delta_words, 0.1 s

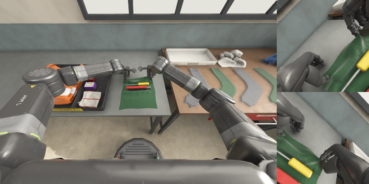R 86 514 502, 0 100 2, -14 -2 99, 0, tips 17 46 122, 22 57 127, 6 53 125, -13 47 122, -27 49 110. L -90 541 521, 0 100 1, -20 2 -98, 32, tips 15 -23 125, 21 -70 125, 4 -70 125, -13 -71 122, -27 -73 109. Base. Head 0 52. Camera 560, 0 82 57, 100 0 0

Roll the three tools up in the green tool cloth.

R left 1 up 9 near 4 ccw 4t504535478i496471485m499487493r500500500l500500500 L right 0 open 1t499501500i500500500m500500500r500500500l500500500
